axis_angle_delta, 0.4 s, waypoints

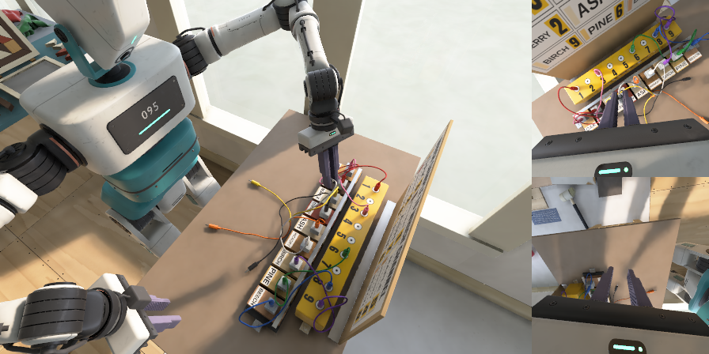R 400 -296 171, 7 25 -96, -97 26 0, 33. L 549 169 188, 30 -15 -94, -44 -90 0, 12. Base. Camera 655 -271 788, -35 49 -80, 84 53 -4

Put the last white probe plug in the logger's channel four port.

right position: 0.0 0.0 0.0
left position: 6.8 -1.7 1.2; rotation: -0.34 -0.87 0.36 29.0; gripper: 0.0
